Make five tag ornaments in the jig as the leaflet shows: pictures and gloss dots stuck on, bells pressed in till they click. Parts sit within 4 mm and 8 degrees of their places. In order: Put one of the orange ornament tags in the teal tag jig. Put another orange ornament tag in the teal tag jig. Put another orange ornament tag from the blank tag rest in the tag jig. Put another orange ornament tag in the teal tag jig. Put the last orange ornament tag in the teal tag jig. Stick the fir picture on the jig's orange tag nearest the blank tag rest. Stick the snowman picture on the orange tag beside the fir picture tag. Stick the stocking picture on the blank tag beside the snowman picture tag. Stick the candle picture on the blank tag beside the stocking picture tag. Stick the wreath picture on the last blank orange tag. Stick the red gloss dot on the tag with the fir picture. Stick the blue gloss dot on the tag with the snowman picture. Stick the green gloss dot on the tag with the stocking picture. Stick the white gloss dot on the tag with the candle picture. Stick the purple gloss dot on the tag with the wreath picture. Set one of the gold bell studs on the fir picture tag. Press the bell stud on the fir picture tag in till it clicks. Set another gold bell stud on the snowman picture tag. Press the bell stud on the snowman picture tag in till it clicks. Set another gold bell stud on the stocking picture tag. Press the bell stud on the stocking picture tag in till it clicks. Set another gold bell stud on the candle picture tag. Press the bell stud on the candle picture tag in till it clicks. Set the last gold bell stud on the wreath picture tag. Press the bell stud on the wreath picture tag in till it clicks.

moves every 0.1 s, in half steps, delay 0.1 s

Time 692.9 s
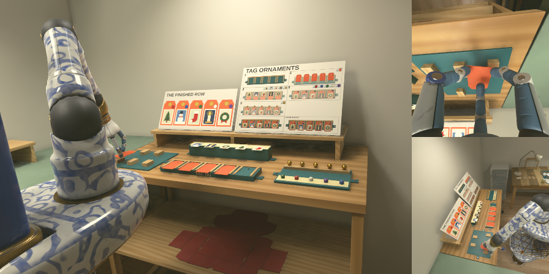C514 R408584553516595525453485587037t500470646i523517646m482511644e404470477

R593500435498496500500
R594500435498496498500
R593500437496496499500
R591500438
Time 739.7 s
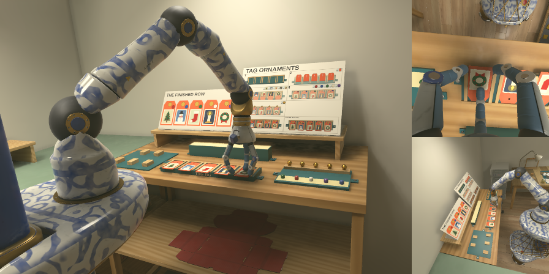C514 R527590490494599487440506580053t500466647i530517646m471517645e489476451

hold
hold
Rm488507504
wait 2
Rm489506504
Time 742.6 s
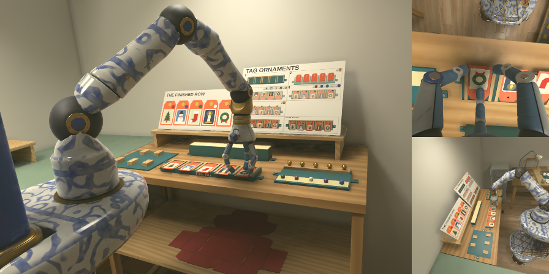C514 R527587490494599487440507580051t500469647i528516646m468518648e488475451

R494478471507538494500t500512500i490494500m514492499
R494490462509548492500t500501500i498499500m505498499
R494496460510554490500t500513495i484491493m517490492
R492500463510554490500t500503500i498499500m503498500
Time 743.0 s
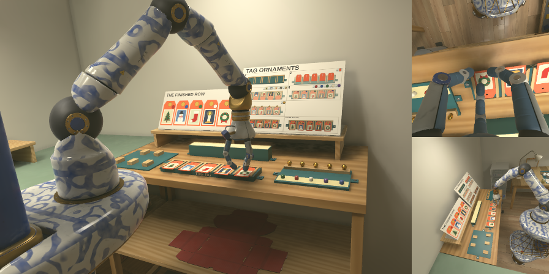C514 R526584483496600495470504595026t500479646i518510645m482511646e484467445

R492502461509550492500t500508497i491495496m510494496
R492510463505532495500t500521488i474485481m526485481
R493516469503516497500t500503499i496498499m504498498
R496512480t500510496i488493493m513493493
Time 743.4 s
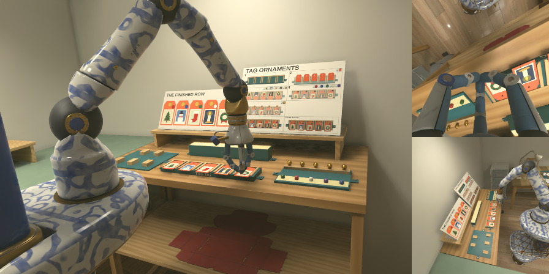C514 R524586476500600500496500600000t500491641i506503640m494502640e481463442

Rt500490505i510507506m490507506
Ri510506506
R500500500i509506505
Rm495503502 B501499500
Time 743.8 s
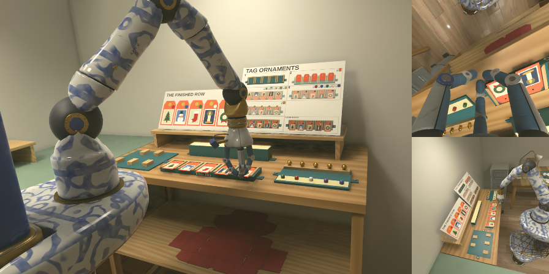C514 R524587475500600500496500600018t500482646i514508646m486508645e481463442

Rm498501501 B504493500
B511482500
B518468500
B524458499
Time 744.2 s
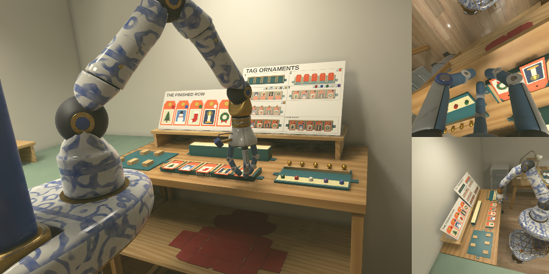C514 R532587475500600500496500600021t500482646i516509646m484509646e489463442

B528451499
B530449499
B529451500
R500500500 B526457500
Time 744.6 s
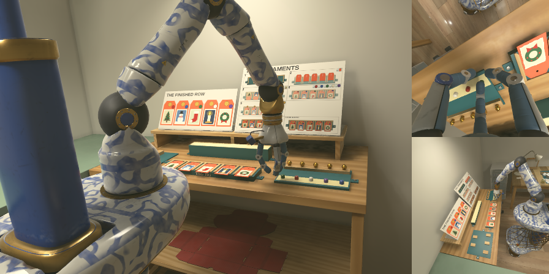C514 R557587476500600500496500600021t500482646i516509646m484509646e514463443

B520467500
B513479500
B505491500
hold
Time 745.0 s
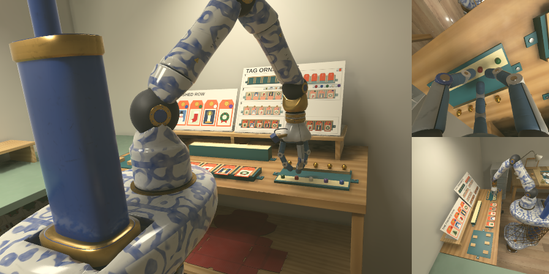C514 R569587477500600500496500600021t500482646i516509646m484509646e526463444

hold
hold
hold
hold
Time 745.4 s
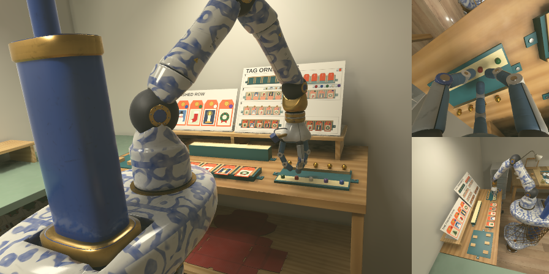C514 R569587477500600500496500600021t500482646i516509646m484509646e525463444

R500502500
R500518500
R500532500500500502500
R500534500
R500526500
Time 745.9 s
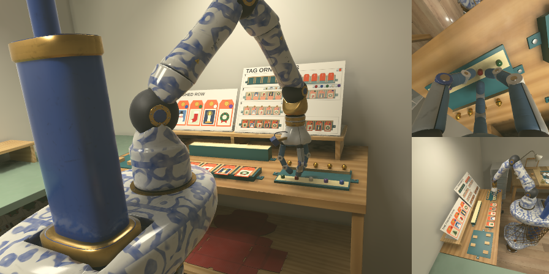C514 R569591477499600500496500600021t500482646i516509646m484509646e528466445

R498516498
hold
hold
hold
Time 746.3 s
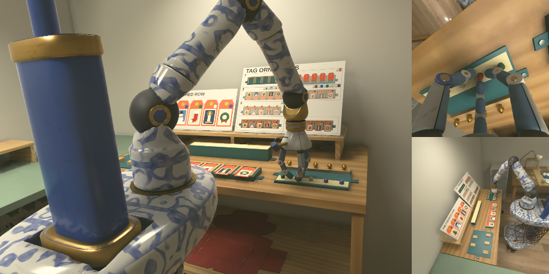C514 R569594477500600500496500600021t500482646i515509646m484509646e529467446

Rt500504500i497498500m503498500
hold
Rt500504500i496498500m504498500
R500506500t500504500i497498500m503498500
Rt500504500i497498500m503498500
Rt500504500i497498500m503498500
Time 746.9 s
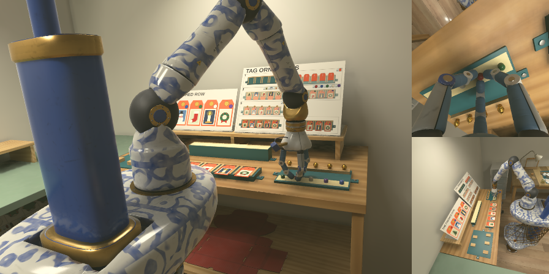C514 R569594477500600500496500600012t500487646i512507646m488507646e529467446

Rt500500499i500499500m500499500
Rt500503498i496497497m504497497
Rt500505497i493496496m506496496
Rt500505498i494497497m506497497
hold
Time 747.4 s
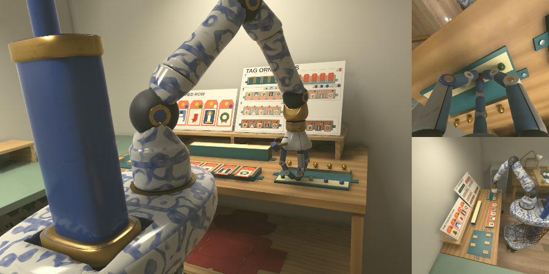C514 R569594477499600500496500600009t500488646i511506646m489506645e529467446

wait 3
R498502502
R498496502
R498486500
R496472501
R482462510
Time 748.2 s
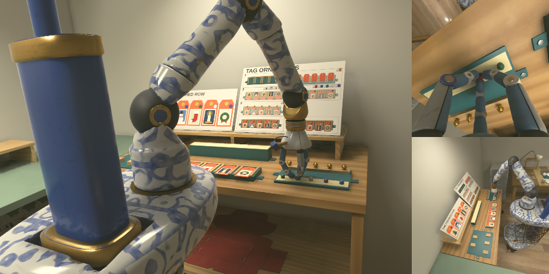C514 R568592477499600500496500600009t500488646i511506646m489506646e527465445

R462460522
R438474536
R418490546
R409500552
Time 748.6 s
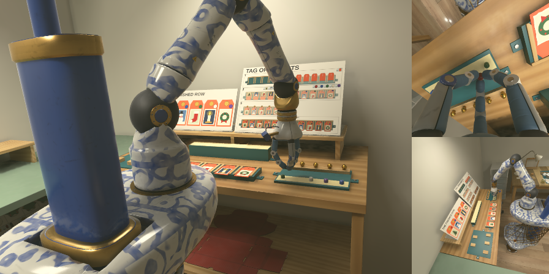C514 R558585483500600500496500600009t500488646i511506646m489506646e519460448

R407500553
R409500552
R407502553
R409502552500498500500
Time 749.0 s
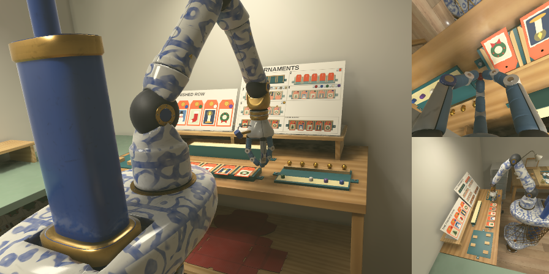C514 R538586494500600500496500600009t500488646i511506646m489506646e510457455

R409500552
R409500552
R409500552
R409502552
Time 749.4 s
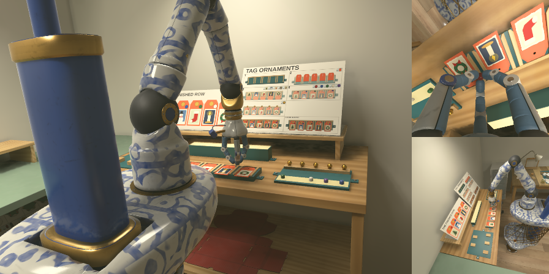C514 R519586505500600500495500600009t500488646i511506646m489506646e500457462

R407502553
R409500552
R409500552
R409500552502500500500
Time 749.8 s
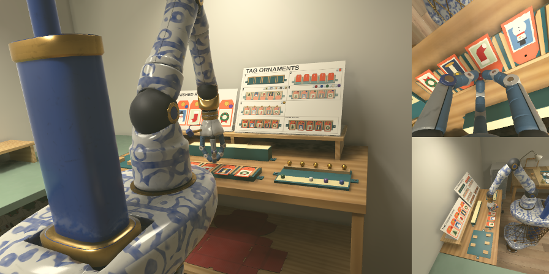C514 R499586517500600499495501600009t500488646i511506646m489506646e491459469

R409502552
R409500552
R410500550
R425500541
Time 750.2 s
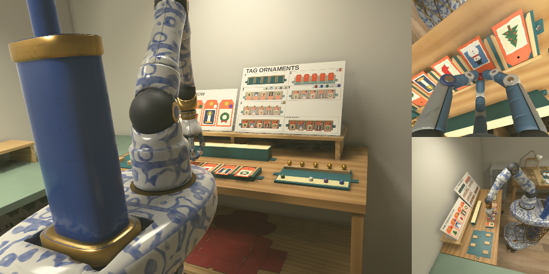C514 R479586528500600500496500600009t500488646i511506646m489506646e481462476

R445500530
R471500516
hold
hold
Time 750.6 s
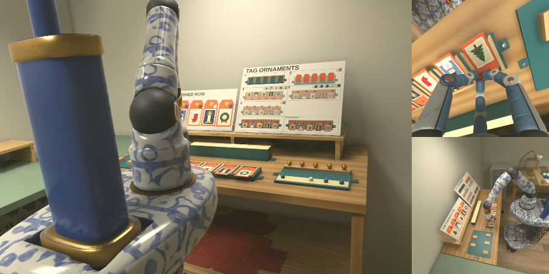C514 R469586533500600500496500600009t500488646i511506646m489506646e477464479

hold
hold
R500512500500500502500
R500524500
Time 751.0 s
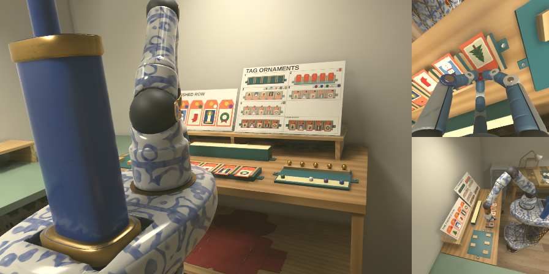C514 R469587533500600500495500600009t500488646i511506646m489506646e478464479

R500526500
R500518500
R500510498
hold
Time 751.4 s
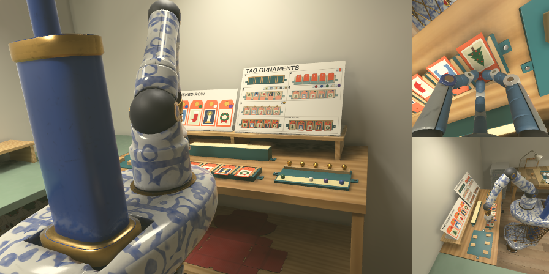C514 R469591533499600500496500600009t500488646i511506646m489506646e478466481

R500504500
hold
Rt500502499i496497498m504498498
Rt500501500i499499500m502499500
Rt500499500i501500500m499500500
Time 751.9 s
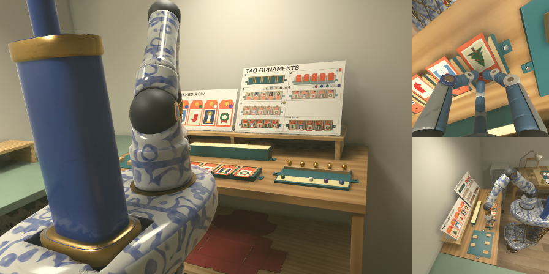C514 R469591533499600500496500600009t500488645i511506646m489507646e478466481

R500502500i501501500m499501500
Rt500498500i502501500m498501500
hold
Ri501501500
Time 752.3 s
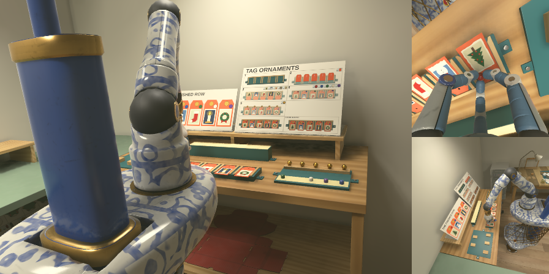C514 R469591533499600500496500600012t500487645i512507646m488507645e478466481

Rt500498500
hold
Rt500498501
Ri501501500m498501500
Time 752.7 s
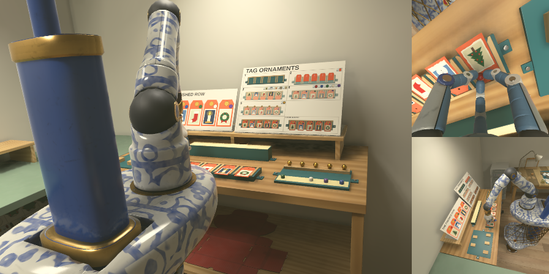C514 R469591533499600500496500600013t500486645i512507645m488507645e478466481

hold
R500500500t500498501i501501501m498501501
R500494500i500500501m499501501
R500490500
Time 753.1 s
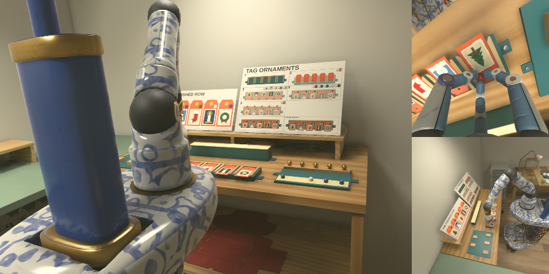C514 R469591533499600500496500600015t500485646i513508646m486508646e478466481

R500488500
R500488500t500499500i501500500
hold
hold
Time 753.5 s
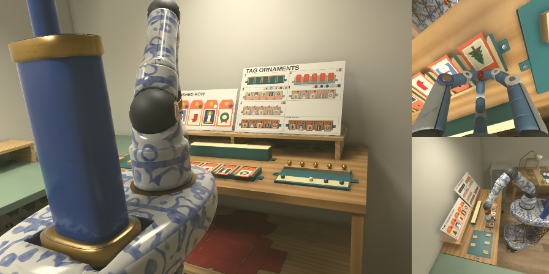C514 R469589533499600500495500600016t500484646i514508646m486509646e478465480

Rt500499501
hold
Rt500501500i498499500m501499500
R500496500t500505500i496498500m503498500
hold
R502496500t500504500i496498500m503498500
Rt500505500i496498500m503498500
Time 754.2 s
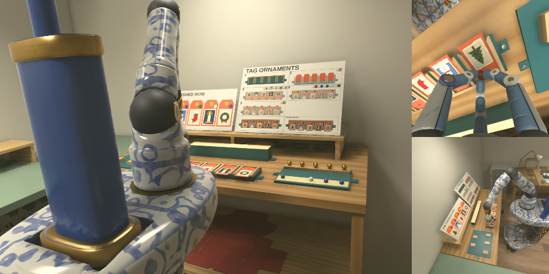C514 R469588534499600500495500600010t500488646i511506646m488507646e478465479

R500500498t500505500i496498500m503498500
R500504498t500505500i496497500m504498500
R500508500t500505500i496497500m504498500
R500514502i496497500m504498500
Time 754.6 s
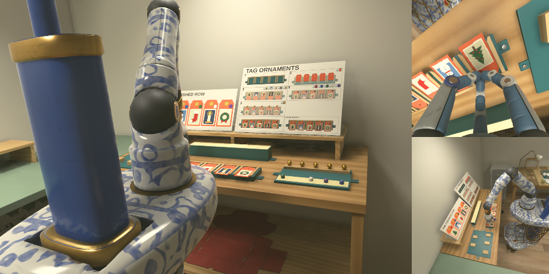C514 R469589533499600500496500600001t500493647i507505647m492505647e478465480

Rm504497500
Rt500511494i487493492m512493493
R500502502t500529480i467481470m532482471
R500494500t500541462i456475442m544475444
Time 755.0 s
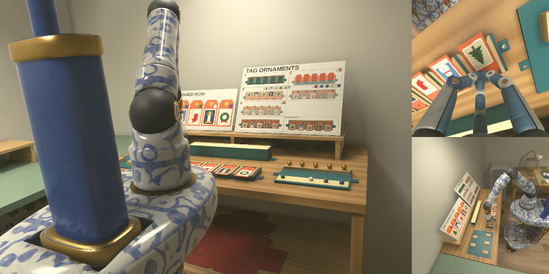C514 R469589534499600500495500600000t500494647i506503647m493504647e478465480

R500494498t500542459i455474436m544475439
Rt500538466i458474446m541476449
Rt500539463i457473441m542475444
Ri457473440m542475443
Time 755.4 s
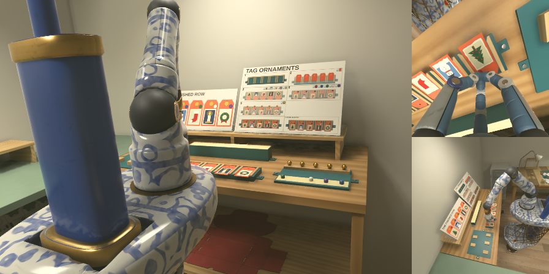C514 R469588534499600500495500600000t500496646i504504646m495504646e478465479

R504496499
R515486493t500529475i464478459m535479461
R531476483t500506492i488491487m512492488
R562482464t500487500i509504499m492504500
R588494451t500486501i512507501m489507502
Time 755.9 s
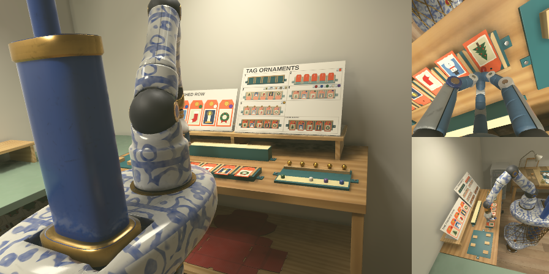C514 R474585531499600500495500600000t500493645i505503645m494503644e481461475

R600500444m490507503
R600500444
R600498444i502501501
R600498444i501500500
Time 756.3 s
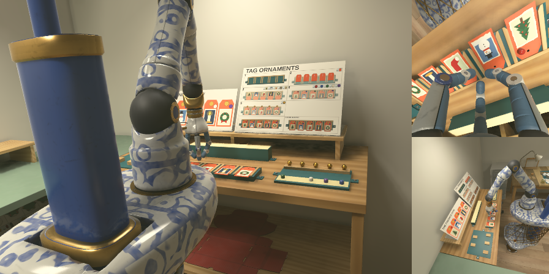C514 R495585519499600501495499600022t500481646i516510647m484510647e492457467

R600500444t500501500i500499500m500499500
R600500444
R600500444
R600500444
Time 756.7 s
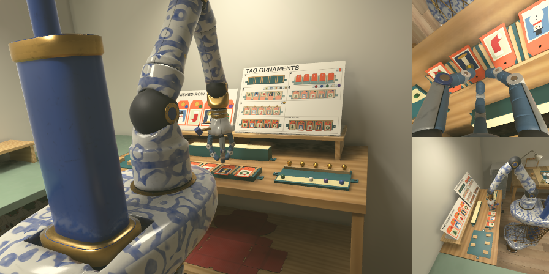C514 R517584507499600501495499600022t500482646i516509647m484509647e502456460

R599500444498500498500
R599498446
R601500446
R600500444
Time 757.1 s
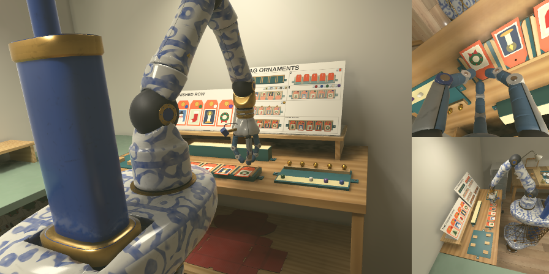C514 R538584495499600500495500600021t500482646i516509647m484509647e511458453

R600500442
R600498444
R601500446
R601502446
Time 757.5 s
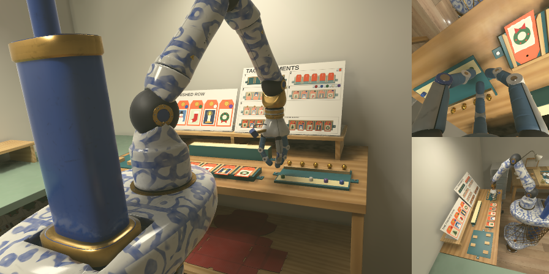C514 R560584483499600500495500600021t500482646i516509647m484509647e521461446

R600504444
R599506444
R599508444
R595510447
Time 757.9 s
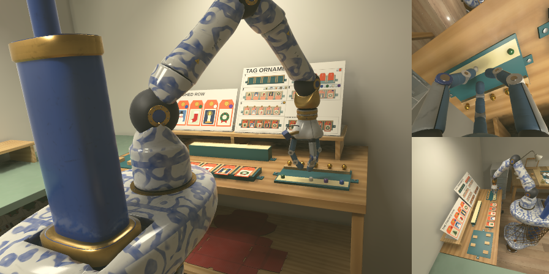C514 R582585471499600500495500600021t500482646i516509647m484509647e532468440

R581510456
R562508466
R533502481
R511500494
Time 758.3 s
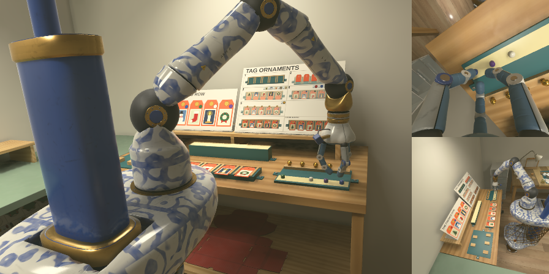C514 R597587462499600500495500600021t500482646i516509647m484509647e539475436

hold
hold
R498516502
R498532502
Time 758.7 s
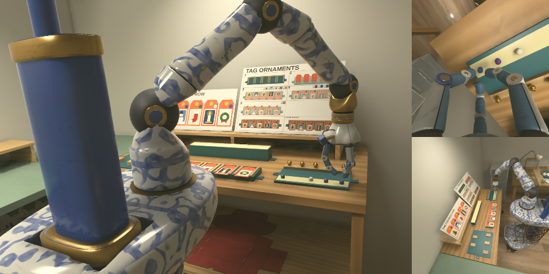C514 R598587462500600500495500600021t500482646i516509647m484509647e539475436

R500536500
R500528500
R500516500
Rm500501500
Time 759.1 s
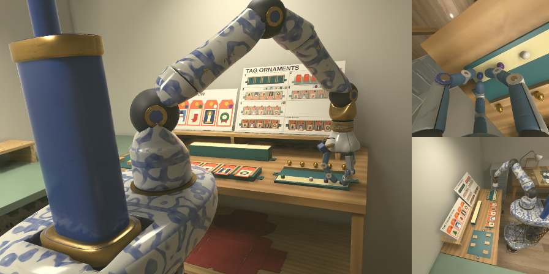C514 R598594462500600500495500600021t500482646i516509646m484508646e541478437

R500506500500500502500
hold
hold
Rt500502500i498500500m502500500
